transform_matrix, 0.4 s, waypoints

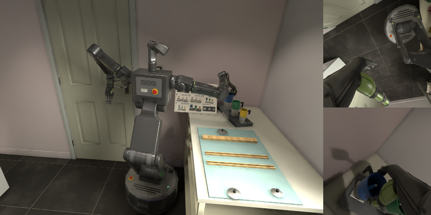R 436 -619 163, 1 0 -100, 42 -91 0, 71, tips 16 5 125, 24 91 126, 6 91 125, -10 43 56, -22 42 51. L 25 379 162, -88 -37 -30, -21 -25 94, 96, tips 15 12 123, 21 -106 124, 4 -106 125, -13 -107 122, -28 -104 102. Base. Camera -1319 -438 785, 88 23 -42, 27 -96 2
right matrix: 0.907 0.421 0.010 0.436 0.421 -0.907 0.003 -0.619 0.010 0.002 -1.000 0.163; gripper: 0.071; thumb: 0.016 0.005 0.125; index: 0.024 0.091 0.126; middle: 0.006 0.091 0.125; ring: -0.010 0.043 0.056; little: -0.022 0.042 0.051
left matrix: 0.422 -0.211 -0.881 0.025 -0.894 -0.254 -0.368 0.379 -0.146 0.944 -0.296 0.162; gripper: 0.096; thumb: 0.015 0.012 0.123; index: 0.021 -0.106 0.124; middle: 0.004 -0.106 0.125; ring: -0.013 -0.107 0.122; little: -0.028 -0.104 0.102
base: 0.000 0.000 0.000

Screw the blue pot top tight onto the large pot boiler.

right matrix: 0.924 0.382 0.006 0.435 0.382 -0.924 0.004 -0.619 0.007 -0.001 -1.000 0.163; gripper: 0.080; thumb: 0.016 0.001 0.125; index: 0.025 0.098 0.125; middle: 0.006 0.097 0.125; ring: -0.011 0.043 0.056; little: -0.021 0.041 0.051
left matrix: 0.416 -0.218 -0.883 0.024 -0.897 -0.256 -0.359 0.379 -0.147 0.942 -0.302 0.162
